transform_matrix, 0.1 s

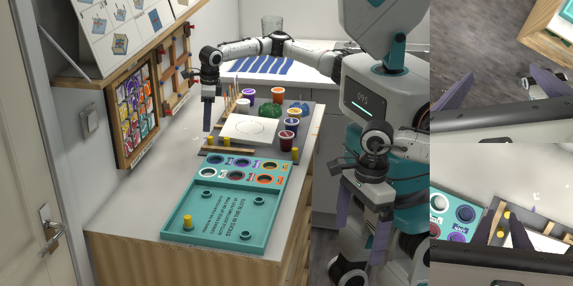R 472 -457 109, 11 -3 -99, -35 -94 -1, 36. L 381 360 176, 10 0 -100, 0 -100 0, 128. Base. Camera 946 1145 953, -26 -84 -48, -94 33 -6
right matrix: 0.930 -0.352 0.106 0.472 -0.351 -0.936 -0.031 -0.457 0.110 -0.009 -0.994 0.109; gripper: 0.036
left matrix: 0.995 -0.001 0.095 0.381 -0.001 -1.000 0.002 0.360 0.095 -0.002 -0.995 0.176; gripper: 0.128
base: 0.000 0.000 0.000

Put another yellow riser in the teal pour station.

right matrix: 0.927 -0.363 0.092 0.465 -0.361 -0.932 -0.037 -0.471 0.099 0.001 -0.995 0.101
left matrix: 0.995 -0.001 0.095 0.382 -0.001 -1.000 0.002 0.360 0.095 -0.003 -0.995 0.176
